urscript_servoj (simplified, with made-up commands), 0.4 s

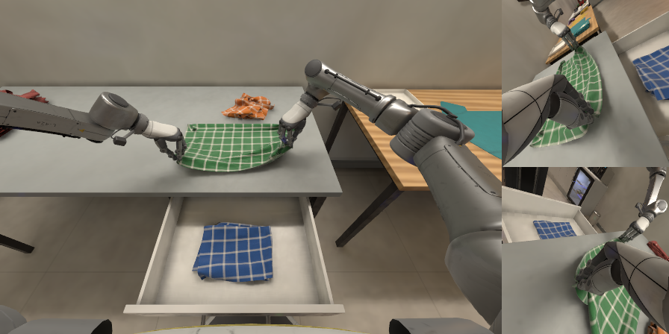R joints 70 39 -55 67 113 -90 -81, 686 -151 877, -1 2 -100, -51 86 2, 0, tips 17 43 135, 26 54 136, 6 54 136, -11 52 131. L joints 96 71 -131 96 -7 28 84, 613 267 875, 1 -3 -100, -33 94 -3, 0, tips 17 -41 136, 25 -56 136, 7 -55 137, -11 -52 131. Torso joints 667. Base. Head 0 49. Camera 136 1 1363, 66 0 -75, 0 -100 0
right: servoj([1.2211, 0.6804, -0.9684, 1.1655, 1.9784, -1.5649, -1.4195])
right: rq_move(255)
right: set_thumb([0.017, 0.043, 0.135])
right: set_index([0.026, 0.054, 0.136])
right: set_middle([0.006, 0.054, 0.136])
right: set_ring([-0.011, 0.052, 0.131])
left: servoj([1.6749, 1.2331, -2.2825, 1.6689, -0.1301, 0.4905, 1.4649])
left: rq_move(255)
left: set_thumb([0.017, -0.041, 0.136])
left: set_index([0.025, -0.056, 0.136])
left: set_middle([0.007, -0.055, 0.137])
left: set_ring([-0.011, -0.052, 0.131])
set_torso([0.667])
set_base([0.000, 0.000, 0.0000])
set_head([-0.0014, 0.8489])

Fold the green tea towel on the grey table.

right: servoj([1.1764, 0.8433, -0.9353, 1.3969, 2.0379, -1.3747, -1.1500])
right: rq_move(254)
right: set_thumb([0.020, 0.064, 0.128])
right: set_index([0.022, 0.041, 0.131])
right: set_middle([0.006, 0.049, 0.133])
right: set_ring([-0.011, 0.052, 0.132])
left: servoj([1.6955, 1.2817, -2.2469, 1.6561, -0.0927, 0.5131, 1.4820])
left: set_thumb([0.020, -0.064, 0.128])
left: set_index([0.022, -0.041, 0.130])
left: set_middle([0.006, -0.048, 0.133])
set_base([0.000, 0.000, 0.0001])
set_head([-0.0002, 0.8489])
